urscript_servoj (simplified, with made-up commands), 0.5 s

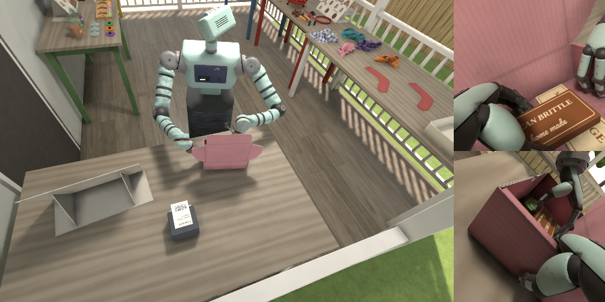R joints 54 18 -24 76 99 -104 -22, 533 -37 819, 0 1 -100, -4 100 1, 4, tips 13 41 102, 21 57 108, 3 58 107. L joints 42 45 -42 115 52 -76 97, 511 94 833, 3 -44 -90, -100 -6 0, 51, tips 12 -9 105, 17 -72 105, 4 -73 105. Torso joints 206. Base. Camera 1258 4 1839, -61 8 -79, 3 100 7
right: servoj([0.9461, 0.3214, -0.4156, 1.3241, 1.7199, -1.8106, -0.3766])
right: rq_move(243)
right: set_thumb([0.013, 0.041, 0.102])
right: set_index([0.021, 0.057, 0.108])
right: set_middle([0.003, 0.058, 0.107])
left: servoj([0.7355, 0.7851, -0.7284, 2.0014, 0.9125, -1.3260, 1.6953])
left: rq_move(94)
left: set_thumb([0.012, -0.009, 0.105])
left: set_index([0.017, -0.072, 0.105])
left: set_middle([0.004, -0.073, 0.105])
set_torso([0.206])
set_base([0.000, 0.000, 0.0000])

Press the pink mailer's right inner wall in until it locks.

right: servoj([0.9527, 0.3269, -0.4235, 1.3344, 1.7263, -1.8209, -0.3565])
right: rq_move(255)
right: set_thumb([0.014, 0.046, 0.099])
right: set_index([0.020, 0.055, 0.107])
right: set_middle([0.003, 0.055, 0.107])
left: servoj([0.7394, 0.7840, -0.7288, 2.0037, 0.9174, -1.3330, 1.6993])
left: rq_move(141)
left: set_thumb([0.013, -0.014, 0.104])
left: set_index([0.017, -0.066, 0.105])
left: set_middle([0.005, -0.071, 0.104])
set_base([0.000, 0.000, -0.0002])
